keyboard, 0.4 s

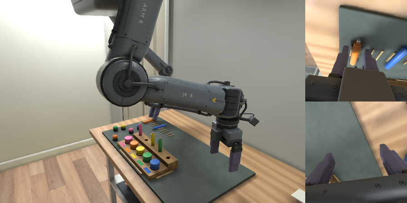R 234 402 581, 2 100 1, 29 0 -96, 94. L -2 484 1131, -29 94 -18, 54 0 -84, 33. Base. Camera 527, 0 32 95, 100 1 0

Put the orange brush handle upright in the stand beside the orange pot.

L> f12 s1 x33
